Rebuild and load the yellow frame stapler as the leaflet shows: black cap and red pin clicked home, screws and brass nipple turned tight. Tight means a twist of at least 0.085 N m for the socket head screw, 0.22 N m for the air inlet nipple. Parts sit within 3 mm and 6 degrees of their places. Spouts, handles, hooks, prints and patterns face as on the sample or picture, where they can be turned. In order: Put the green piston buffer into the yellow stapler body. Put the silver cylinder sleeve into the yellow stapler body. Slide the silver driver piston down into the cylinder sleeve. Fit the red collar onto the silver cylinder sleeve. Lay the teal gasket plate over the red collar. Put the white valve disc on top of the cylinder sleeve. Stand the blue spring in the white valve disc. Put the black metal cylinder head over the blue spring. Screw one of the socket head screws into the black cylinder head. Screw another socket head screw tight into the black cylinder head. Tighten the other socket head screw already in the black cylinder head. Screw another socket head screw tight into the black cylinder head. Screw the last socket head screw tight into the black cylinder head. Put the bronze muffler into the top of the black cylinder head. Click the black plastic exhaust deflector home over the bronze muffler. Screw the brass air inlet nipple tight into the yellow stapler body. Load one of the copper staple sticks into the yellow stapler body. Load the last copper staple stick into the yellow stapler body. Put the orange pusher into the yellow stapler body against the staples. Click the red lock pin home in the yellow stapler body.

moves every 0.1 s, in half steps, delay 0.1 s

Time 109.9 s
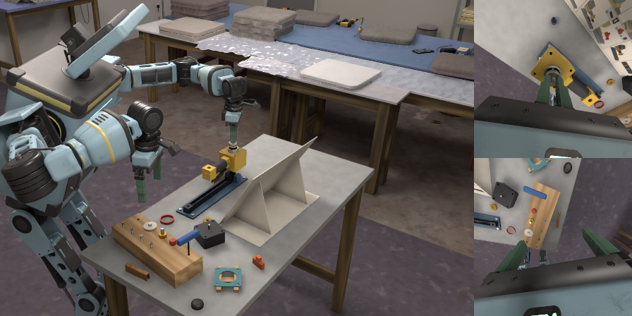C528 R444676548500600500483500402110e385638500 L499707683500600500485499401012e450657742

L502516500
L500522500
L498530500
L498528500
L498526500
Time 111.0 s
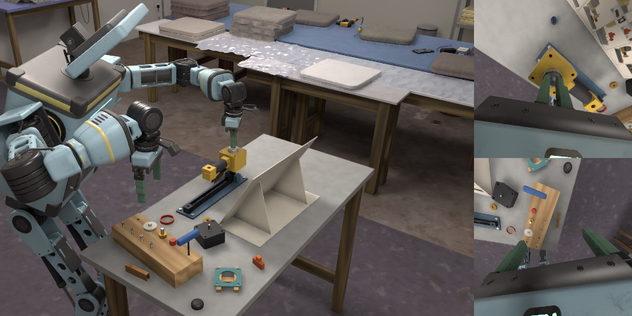C528 R443676548500600500482500402110e385638500 L499712683501600500485500401012e450658742

L498502500
hold
hold
L498502500500502502510
L498502500500502502508
L500502500500500500500
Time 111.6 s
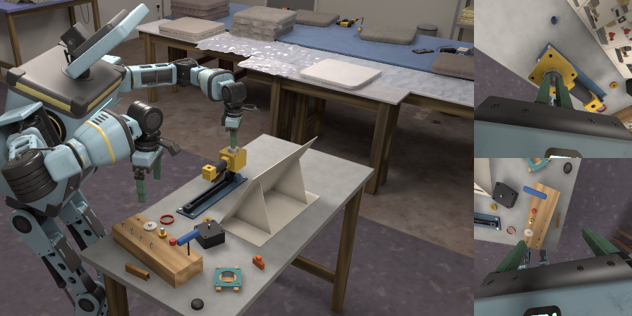C528 R444675548500600500482500402110e385638500 L499712683500600500485500401018e450658742

hold
L500492500
L500480500
L500478500
L500488500
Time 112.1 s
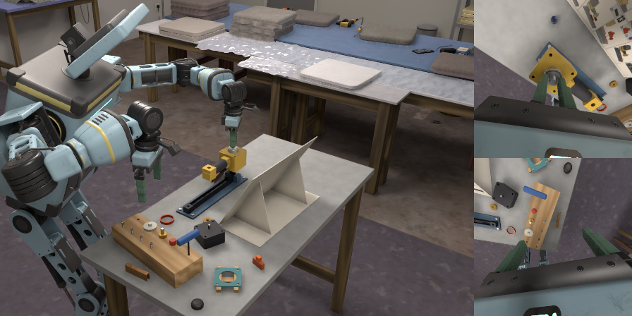C528 R444675548500600500482500402110e385638500 L499710683500600500485500401020e450658742

hold
hold
hold
L500500500500500500479
hold
hold
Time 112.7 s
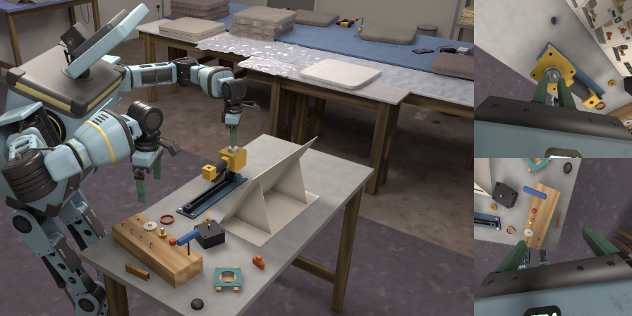C528 R444675548500600500483500402110e385638500 L499709683500600500485500401012e450657742

hold
L500502500
L498504500
L496510500
L498520500
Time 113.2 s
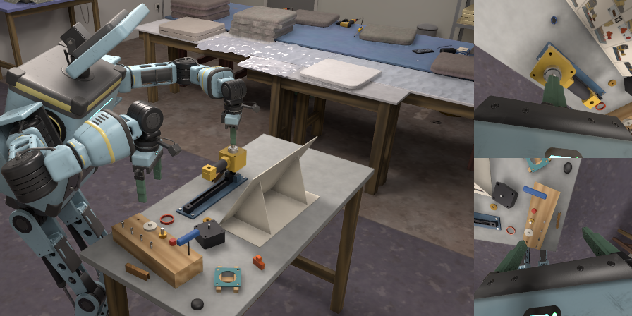C528 R444675548500600500482500402110e385638500 L499709683500600500485500401000e450657742

L500526502
L500536502
L500546502
L500548500
L500544502
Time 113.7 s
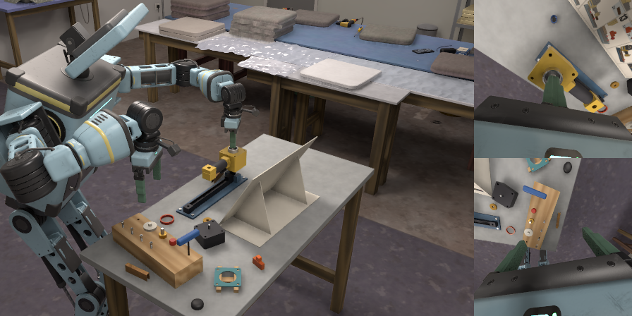C528 R443676548500600500483500402110e385638500 L498714683501600499485499401000e449659742

L500540502
L500538502
L500538500
L500538500
L500544500
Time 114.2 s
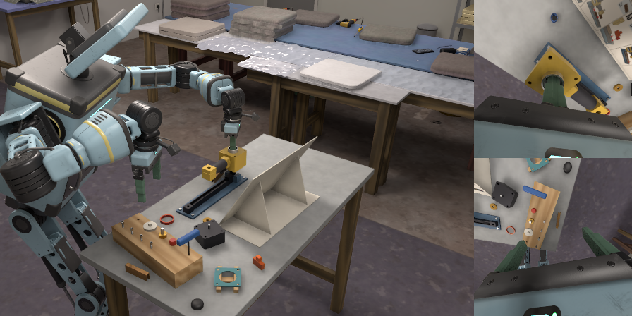C528 R443675548500600500483500402110e385638500 L498718683501600499485499401000e449661742

L500548500
hold
hold
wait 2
L500532500
L500514500
